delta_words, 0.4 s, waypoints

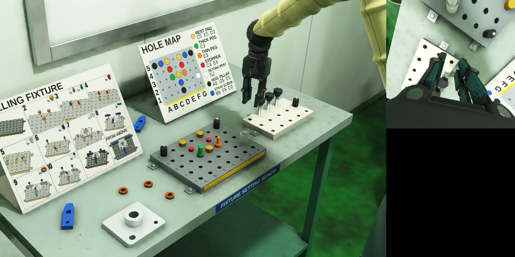R 225 792 1484, -1 100 0, -87 -1 50, 30. Camera 913, 2 53 85, 100 -3 0

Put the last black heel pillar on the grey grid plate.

R right 120 away 87 tipaway 0
